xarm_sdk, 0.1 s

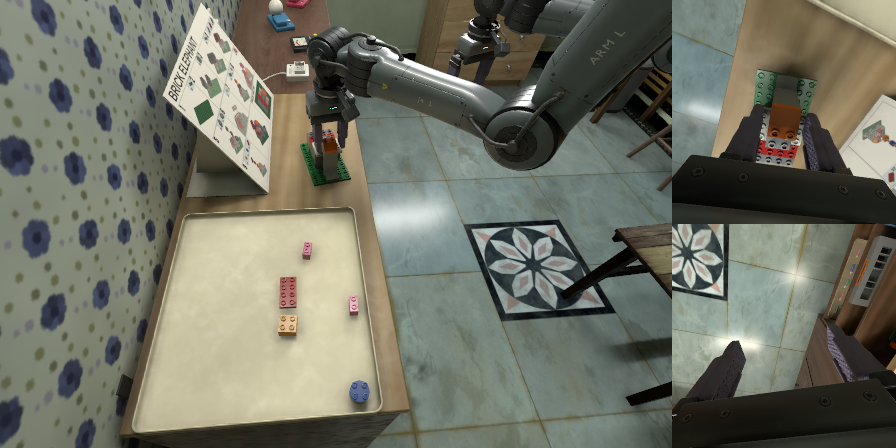R 463 7 127, 0 0 -100, 0 100 0, 94. L 427 424 101, 0 0 -100, 18 98 0, 45. Base. Camera -139 708 609, 54 -29 -79, -45 -89 3
right.set_servo_cartesian([463.2, 6.5, 127.2, -180.0, 0.0, -180.0])
right.set_gripper_position(850)
left.set_servo_cartesian([427.3, 423.6, 101.0, -179.9, 0.0, 169.5])
left.set_gripper_position(411)
base.move(0.0, 0.0, 0.0)

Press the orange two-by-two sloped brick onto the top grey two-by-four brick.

left.set_servo_cartesian([427.4, 423.6, 101.1, -179.9, -0.1, 169.6])
base.move(0.1, -0.2, 0.0)
